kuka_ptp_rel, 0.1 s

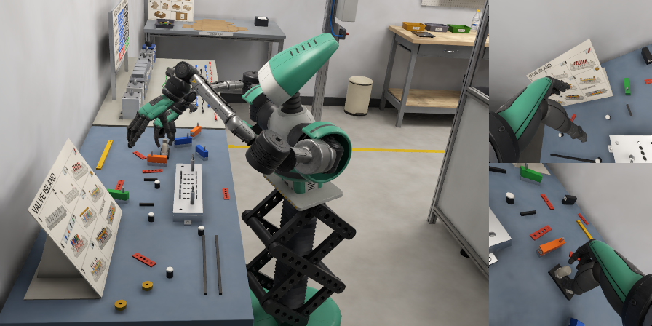R joints 96 114 -86 130 84 -53 14, 389 -410 63, 0 2 -100, 100 9 1, 20, tips 15 22 124, 15 71 125, 6 44 74, -10 40 66, -22 39 60. L joints 116 25 -70 84 70 -98 55, 569 54 302, 0 0 -100, -100 0 0, 96, tips 15 12 123, 21 -106 124, 4 -106 125, -13 -107 122, -28 -104 102. Torso joints 214. Base. Camera 925 1389 897, -40 -80 -44, -91 42 7

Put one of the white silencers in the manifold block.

R: PTP_REL {A1 -0.37, A2 0.03, A3 -0.46, A4 0.05, A5 -0.49, A6 0.70, A7 0.15}
R: GRIP(20.1)
